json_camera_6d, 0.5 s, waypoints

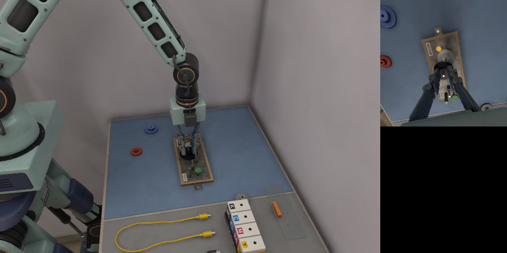R -5 67 923, 2 77 64, 98 -15 15, 21. Camera 1515, -2 -77 -64
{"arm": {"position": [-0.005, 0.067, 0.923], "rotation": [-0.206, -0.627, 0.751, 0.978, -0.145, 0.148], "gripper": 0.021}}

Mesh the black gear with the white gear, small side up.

{"arm": {"position": [-0.005, 0.069, 0.925], "rotation": [-0.206, -0.627, 0.751, 0.978, -0.145, 0.147], "gripper": 0.044}}
